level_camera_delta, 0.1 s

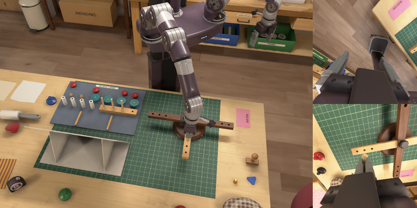R 143 1124 715, 0 100 1, 18 -1 98, 9. L 551 998 1222, 0 100 0, -91 0 -42, 94. Base. Camera 1311, -1 78 62, 100 1 0

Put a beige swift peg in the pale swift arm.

R500502500500500500491 L500500500500500500500 B500500500
